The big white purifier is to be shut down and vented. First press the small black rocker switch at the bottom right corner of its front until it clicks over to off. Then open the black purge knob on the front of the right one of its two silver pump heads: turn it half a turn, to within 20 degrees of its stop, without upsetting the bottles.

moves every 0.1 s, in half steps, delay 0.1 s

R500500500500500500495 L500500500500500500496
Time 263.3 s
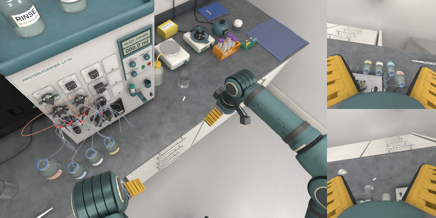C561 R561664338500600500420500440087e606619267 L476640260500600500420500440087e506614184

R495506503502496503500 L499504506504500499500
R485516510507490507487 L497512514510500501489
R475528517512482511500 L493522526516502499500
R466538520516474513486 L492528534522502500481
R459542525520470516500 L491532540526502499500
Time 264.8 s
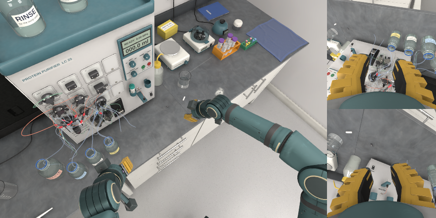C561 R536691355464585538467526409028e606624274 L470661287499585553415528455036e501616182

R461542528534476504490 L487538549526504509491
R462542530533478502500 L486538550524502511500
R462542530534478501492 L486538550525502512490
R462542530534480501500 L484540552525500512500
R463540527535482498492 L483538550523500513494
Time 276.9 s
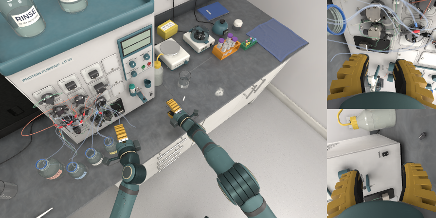C561 R517717373442522578513598482062e560651274 L462695329461524589500403526041e465705206

hold
hold
hold
L502498499
hold
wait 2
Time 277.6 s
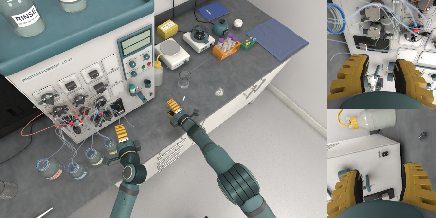C561 R517717374442522578513598482062e560651274 L462694329461524589500403526041e465705206

hold
hold
hold
hold
hold
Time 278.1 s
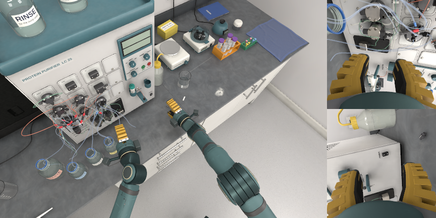C561 R517717374442522578513598482062e560651274 L462694329461524589500403526041e465705206

hold
hold
hold
hold
hold
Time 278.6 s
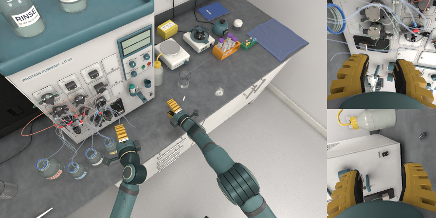C561 R517717374442522578513598482062e560651274 L462694329461524589500403526041e465705206

done
